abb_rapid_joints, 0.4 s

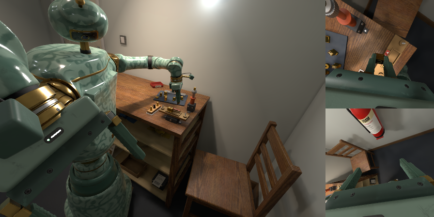R joints -25 75 90 132 150 -139 -67, 327 -453 328, 58 -4 -81, -44 -85 -27, 110. L joints 90 53 -74 116 -142 117 9, 492 243 132, 20 2 -98, -21 -98 -7, 21. Torso joints 280. Base. Camera 390 -574 532, 1 86 -50, 100 3 6
T_ROB_R: MoveAbsJ [-25.1,75.3,90.0,132.0,150.5,-139.2,-67.4], vmax, fine, tool0;
T_ROB_R: g_MoveTo 110.0;
T_ROB_L: MoveAbsJ [89.5,53.3,-74.0,116.1,-142.3,116.7,8.8], vmax, fine, tool0;
T_ROB_L: g_MoveTo 21.5;
Set_torso [279.9];
Set_base [0.0,0.0,0.0];

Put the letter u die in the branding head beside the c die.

T_ROB_R: MoveAbsJ [-25.1,75.3,90.1,132.1,150.6,-139.2,-67.2], vmax, fine, tool0;
T_ROB_L: MoveAbsJ [92.5,42.7,-81.0,106.2,-134.3,122.2,-7.8], vmax, fine, tool0;
T_ROB_L: g_MoveTo 0.4;
